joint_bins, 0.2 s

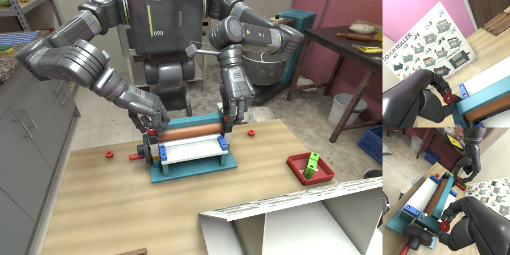R joints 74 36 -63 80 101 -78 -47, 512 -125 1060, 0 1 -100, 5 100 1, 23, tips 15 29 124, 24 65 125, 6 68 125, -10 40 66, -21 39 59. L joints 73 31 -68 106 43 -93 67, 515 99 1058, 0 0 -100, -100 -5 0, 19, tips 15 -31 124, 23 -65 125, 6 -64 125, -10 -40 62, -21 -39 56. Torso joints 371. Base. Camera 966 -113 1429, -75 17 -64, 23 97 -1

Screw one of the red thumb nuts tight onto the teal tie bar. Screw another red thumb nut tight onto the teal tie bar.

129 144 118 160 101 159 203 11 129 137 126 127 125 127 128 124 126 128 128 125 128 128 126 126 143 133 128 153 168 66 7 128 127 129 128 130 128 129 130 128 128 128 126 128 127 127 128 128 128 128
